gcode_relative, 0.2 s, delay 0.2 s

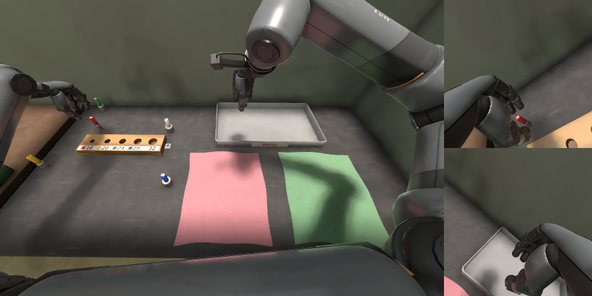R 497 -88 1012, 0 0 -100, 100 0 0, 33, tips 17 22 123, 26 71 124, 6 72 124, -15 73 121. L 578 442 942, 5 -1 -100, -100 0 -5, 32, tips 17 -23 123, 26 -70 124, 6 -72 124, -15 -73 121. Base. Camera 124 -6 1283, 60 -5 -80, -8 -100 0

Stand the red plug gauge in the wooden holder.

T1 G91 G1 X0.0 Y0.0 Z0.0 A0.0 B0.0 C0.0 S33.8
T1 M100 (thumb) 0.9 -0.4 0.3
T2 G91 G1 X13.4 Y10.6 Z-9.8 A-0.1 B-0.3 C-0.1 S33.8
